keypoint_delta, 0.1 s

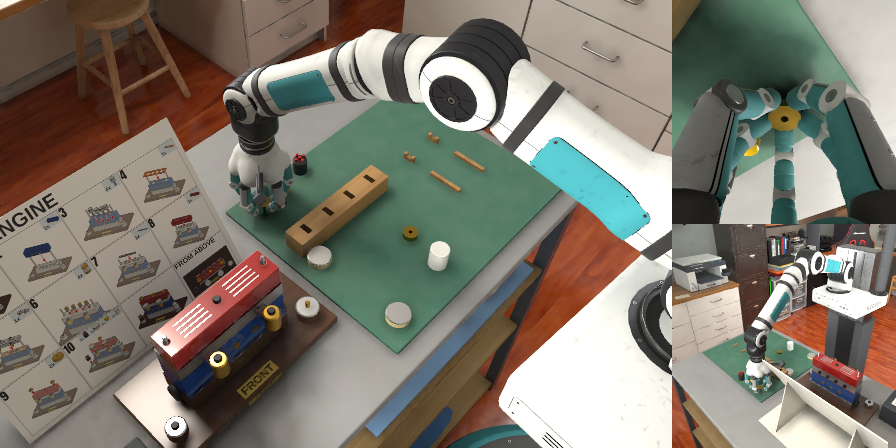R -124 928 798, 0 100 0, -66 0 75, 22, tips 0 -18 146, 17 -6 146, 11 15 146, -11 16 146, -17 -5 146. Base. Camera 951, 1 78 63, 100 -1 0

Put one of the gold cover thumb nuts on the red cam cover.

R500500500490499511510499489t500514493i481507488m489485489r512484489l518505489
